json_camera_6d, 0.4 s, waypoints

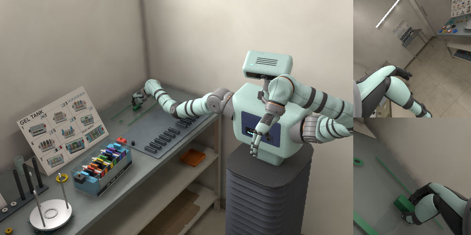R -235 -67 2578, -7 80 60, -84 -38 40, 21, tips 13 21 104, 18 54 106, 4 55 105. L 276 92 1416, 4 84 54, 62 -44 65, 81, tips 13 10 103, 18 -89 104, 3 -90 105. Base. Camera 2203, -4 -84 -54
{"right": {"position": [-0.235, -0.067, 2.578], "rotation": [-0.542, 0.474, -0.694, -0.837, -0.377, 0.396], "gripper": 0.021, "thumb": [0.013, 0.021, 0.104], "index": [0.018, 0.054, 0.106], "middle": [0.004, 0.055, 0.105]}, "left": {"position": [0.276, 0.092, 1.416], "rotation": [-0.783, -0.304, 0.543, 0.621, -0.444, 0.646], "gripper": 0.081, "thumb": [0.013, 0.010, 0.103], "index": [0.018, -0.089, 0.104], "middle": [0.003, -0.090, 0.105]}, "base": [0.000, 0.000, 0.000]}

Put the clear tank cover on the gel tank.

{"right": {"position": [-0.235, -0.067, 2.578], "rotation": [-0.542, 0.473, -0.695, -0.837, -0.377, 0.396], "gripper": 0.003, "thumb": [0.014, 0.038, 0.099], "index": [0.017, 0.041, 0.102], "middle": [0.003, 0.050, 0.104]}, "left": {"position": [0.276, 0.092, 1.416], "rotation": [-0.783, -0.303, 0.543, 0.621, -0.443, 0.647], "gripper": 0.081, "thumb": [0.013, 0.010, 0.103], "index": [0.018, -0.089, 0.104], "middle": [0.003, -0.090, 0.105]}, "base": [0.000, 0.000, 0.000]}
